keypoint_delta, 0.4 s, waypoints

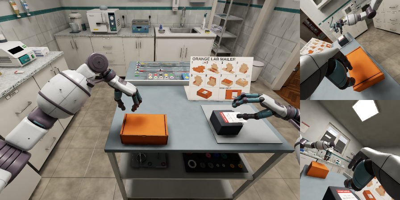R 424 442 486, -77 57 29, -47 -81 35, 42, tips 21 27 153, 30 89 154, 6 89 154. L -108 456 521, 0 100 0, -100 0 2, 30, tips 21 -33 153, 29 -83 154, 6 -83 154. Base. Head 0 38. Camera 1456, 0 62 79, 100 0 0

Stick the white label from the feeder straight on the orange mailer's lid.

R652539527486487510478472467t500500500i500500500m500499500 L500501500496499500505499500t500500499i500500500m500500500 B500500500
